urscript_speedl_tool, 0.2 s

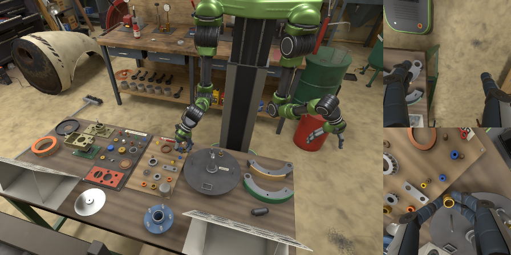R -54 908 799, -1 100 -1, 84 2 54, 12, tips 0 -15 145, 12 15 146, -12 15 147. L 652 826 764, 0 100 0, 96 0 -29, 126, tips 0 75 145, 12 -74 147, -12 -74 147. Base. Camera 998, -1 68 73, 100 1 0

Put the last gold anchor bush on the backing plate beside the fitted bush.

speedl(in_tool([-0.117, 0.229, -0.065, 0.00, 0.00, 0.00]), a=5) # right
rq_move(255) # right
set_thumb([0.000, 0.000, 0.000]) # right
set_index([0.000, 0.000, 0.000]) # right
set_middle([0.000, 0.000, 0.000]) # right
speedl(in_tool([0.000, 0.000, 0.000, 0.00, 0.00, 0.00]), a=5) # left
rq_move(0) # left
set_thumb([0.000, 0.000, 0.000]) # left
set_index([0.000, 0.000, 0.000]) # left
set_middle([0.000, 0.000, 0.000]) # left
set_base([0.000, 0.000, 0.00])
